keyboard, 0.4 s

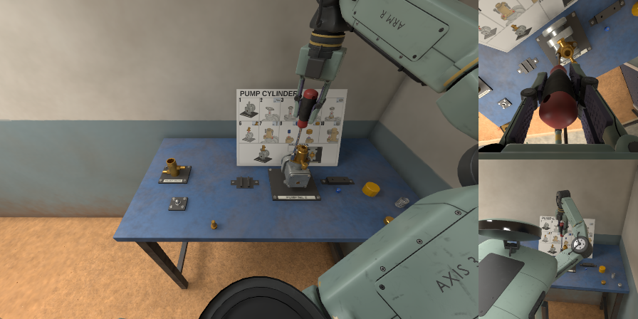R 176 230 428, 0 100 1, 85 0 -53, 31. Base. Camera 532, 0 69 73, 100 0 0

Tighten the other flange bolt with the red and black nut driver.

> e47 x9
